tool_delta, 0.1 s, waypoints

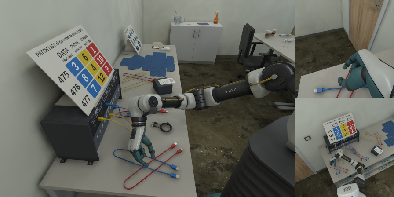R 4 577 390, 52 79 -32, -63 10 -77, 14, tips 15 27 124, 15 67 126, 7 43 74, -10 40 66, -21 39 60. Base. Camera 683, 0 58 81, 100 0 0

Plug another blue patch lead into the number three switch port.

R503482528512502475499t499500500i500500500m500500500r500500500l500500500 B500500500
